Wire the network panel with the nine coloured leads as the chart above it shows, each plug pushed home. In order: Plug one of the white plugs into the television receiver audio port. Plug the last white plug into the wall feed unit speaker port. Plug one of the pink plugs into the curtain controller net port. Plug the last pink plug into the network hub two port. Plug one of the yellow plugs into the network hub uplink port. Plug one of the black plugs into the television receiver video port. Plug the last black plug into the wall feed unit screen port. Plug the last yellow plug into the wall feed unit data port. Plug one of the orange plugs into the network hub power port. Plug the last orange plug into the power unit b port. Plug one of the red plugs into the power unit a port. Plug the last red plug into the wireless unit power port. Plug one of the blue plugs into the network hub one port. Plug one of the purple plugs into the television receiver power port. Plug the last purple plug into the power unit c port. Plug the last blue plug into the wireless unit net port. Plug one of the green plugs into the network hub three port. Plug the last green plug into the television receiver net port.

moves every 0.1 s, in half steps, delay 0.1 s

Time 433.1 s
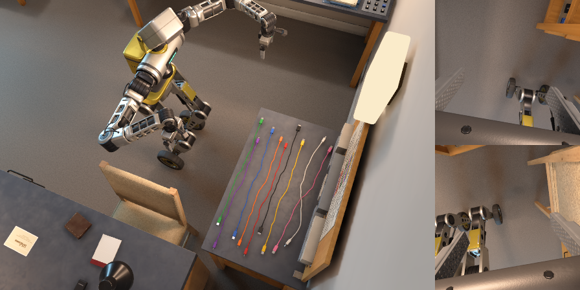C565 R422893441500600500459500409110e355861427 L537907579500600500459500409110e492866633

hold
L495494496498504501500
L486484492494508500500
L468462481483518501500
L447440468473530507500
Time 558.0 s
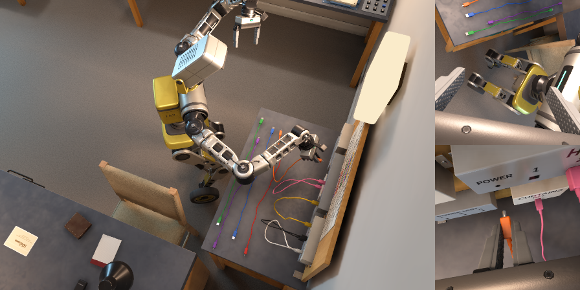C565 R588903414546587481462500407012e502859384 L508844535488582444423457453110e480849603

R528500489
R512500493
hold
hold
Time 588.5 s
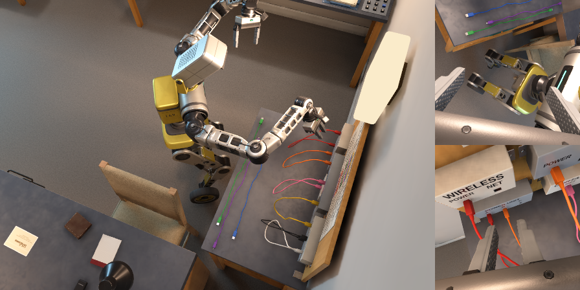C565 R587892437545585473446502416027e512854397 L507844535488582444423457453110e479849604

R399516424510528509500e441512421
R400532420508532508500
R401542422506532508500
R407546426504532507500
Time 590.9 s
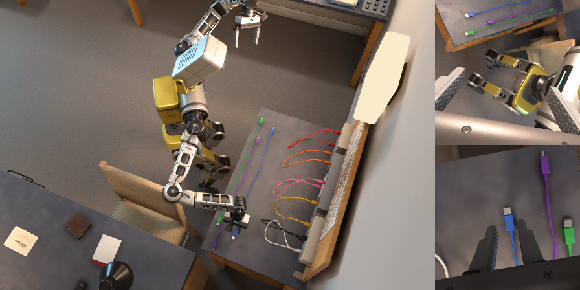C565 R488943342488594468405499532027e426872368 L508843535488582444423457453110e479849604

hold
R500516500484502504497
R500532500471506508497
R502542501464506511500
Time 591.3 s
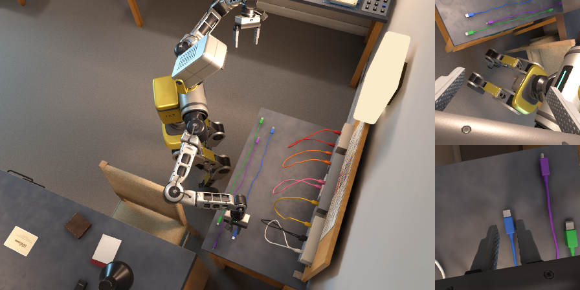C565 R488946342486591461406500533024e427872368 L507843535488582444423457453110e479849604

R502546501464504511500
R500536500477502506500
R498522499491502502500
R500510500
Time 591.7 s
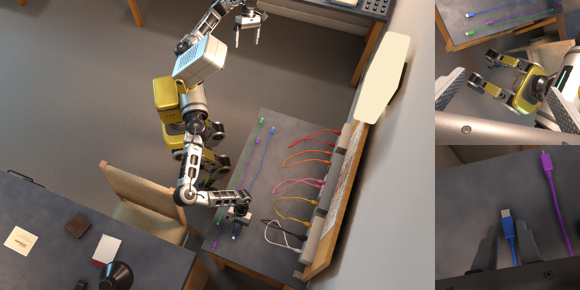C565 R488954342479580443407501536024e439871365 L508844535488582444423457453110e479849604

R500502500502500501476
hold
R500500500500500500500
hold
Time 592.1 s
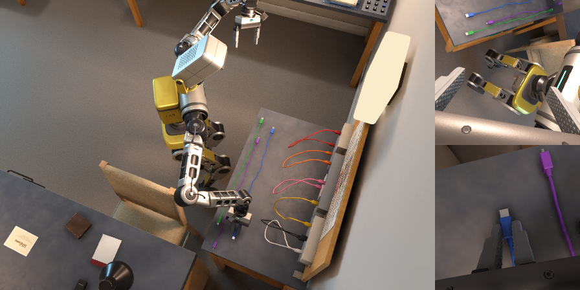C565 R488955342479580444407501536014e441871364 L508843535488582444423457453110e479849604

hold
hold
R501488502
R507472506501496498500e476504504
R519450520502486494500
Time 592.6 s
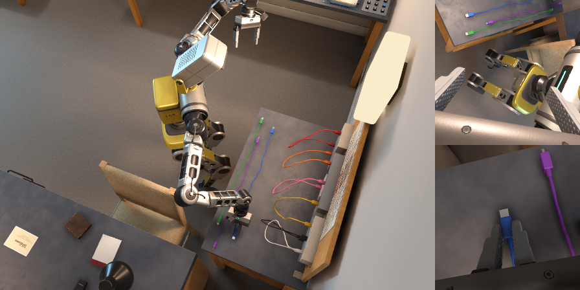C565 R488954342479580443407501536014e440871364 L508843535488582444423457453110e479849604

R536434535503476490500
R554424551504464485500
R569422563508454479500
R574422569510450480500e475508507
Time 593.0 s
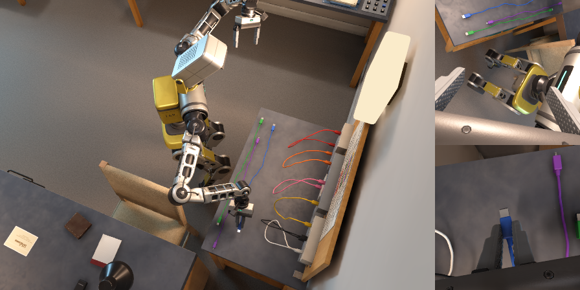C565 R496940350496582443402508519014e432871366 L508844535488582444423457453110e479849604

R577422572512448480500
R582428571510448486500
R586438570507448491500
R594452570500450500500
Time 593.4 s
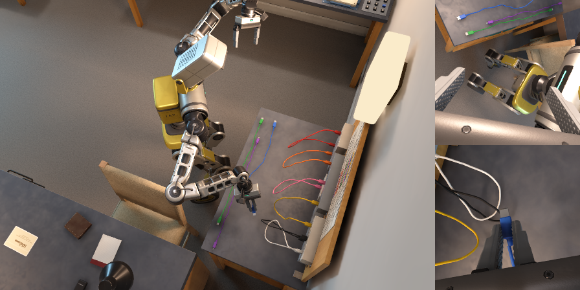C565 R513923365528584454404521481014e430872367 L507843535488582444423457453110e479849604

R601462570492452506500
R610466573488452507500
R614466576486450506500
R610466575484450506500
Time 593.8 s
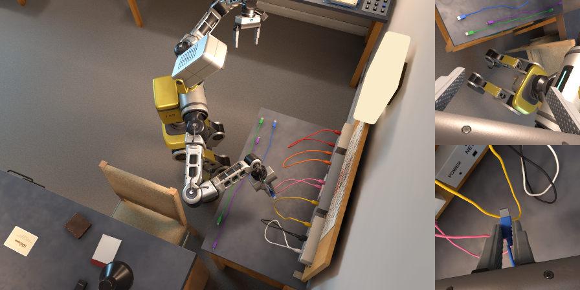C565 R536914381541584464418517446014e451869364 L508843535488582444423457453110e479849604

R607466572484450504500
R605466569485452500500
R602470564486456498500e584480532 Le500500500
R597478546488464499500
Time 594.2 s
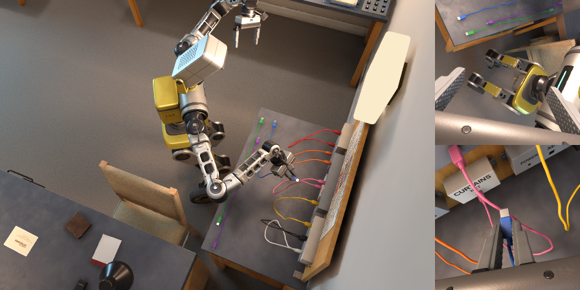C565 R563906398551581472447505415014e481865370 L508843535488582444423457453110e479849604

R589482525492474498500
R578494503
R570500487499496498500
R550502485
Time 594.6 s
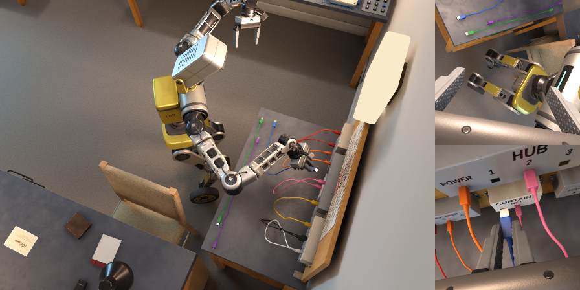C565 R582903403556580477461500408014e492863376 L508843535488582444423457453110e479849604

R530502488
R515500492
hold
hold
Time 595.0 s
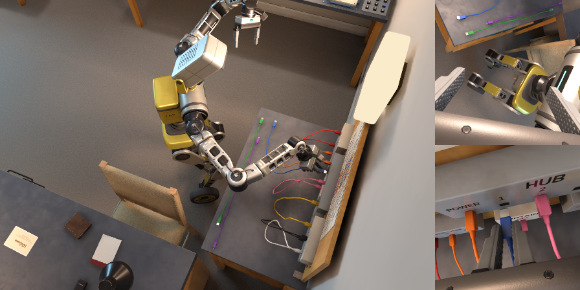C565 R588903401556579477462500408014e495863378 L508843535488582444423457453110e479849604

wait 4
R501500498
hold
hold
hold
R498500499
R501500498
